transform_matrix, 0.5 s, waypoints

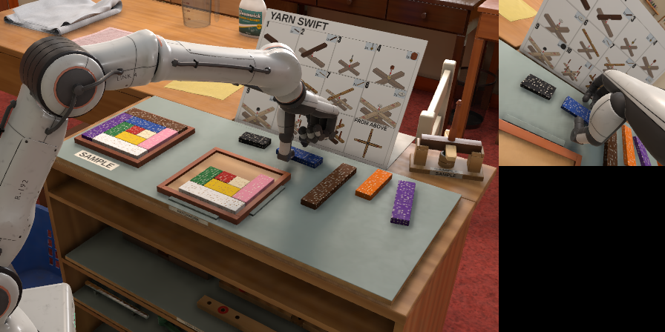R 722 322 887, 2 2 -100, 78 63 2, 27, tips 23 33 156, 23 99 158, 9 62 105, -14 57 94, -31 56 84. Base. Camera 287 -770 1563, 24 82 -52, 96 -27 1
matrix: -0.625 0.780 0.019 0.722 0.780 0.625 0.016 0.322 0.001 0.025 -1.000 0.887; gripper: 0.027; thumb: 0.023 0.033 0.156; index: 0.023 0.099 0.158; middle: 0.009 0.062 0.105; ring: -0.014 0.057 0.094; little: -0.031 0.056 0.084
base: 0.000 0.000 0.000

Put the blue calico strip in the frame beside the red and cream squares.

matrix: -0.609 0.793 0.020 0.722 0.793 0.609 0.016 0.322 0.000 0.026 -1.000 0.878; gripper: 0.015; thumb: 0.024 0.040 0.154; index: 0.025 0.089 0.155; ring: -0.014 0.057 0.093; little: -0.030 0.056 0.083
